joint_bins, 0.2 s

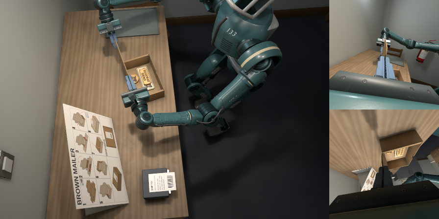R joints 79 31 -56 51 106 -93 -69, 605 -178 1022, -3 68 -74, -100 -1 3, 2. L joints 59 18 -20 58 115 -83 111, 602 85 1113, 2 -100 0, -100 -2 -4, 2. Torso joints 373. Base. Camera 647 688 2083, -13 -39 -91, -94 33 0

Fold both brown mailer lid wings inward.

128 128 128 128 128 128 128 0 123 128 133 137 124 128 93 4 128 128 128 128
